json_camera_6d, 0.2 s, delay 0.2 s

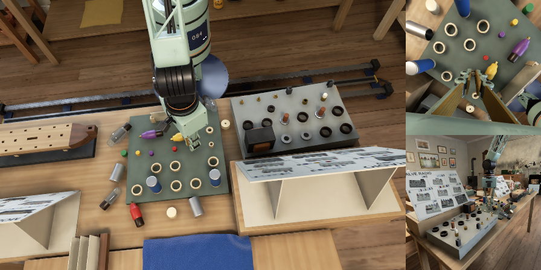R -37 26 927, 7 47 88, -57 -70 42, 13. Base. Camera 880, -8 -47 -88
{"arm": {"position": [-0.037, 0.026, 0.927], "rotation": [-0.817, 0.535, -0.216, -0.572, -0.703, 0.422], "gripper": 0.013}, "base": [0.000, 0.000, 0.000]}

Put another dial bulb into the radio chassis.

{"arm": {"position": [-0.038, 0.020, 0.916], "rotation": [-0.817, 0.534, -0.216, -0.572, -0.703, 0.423], "gripper": 0.000}, "base": [0.000, 0.000, 0.000]}
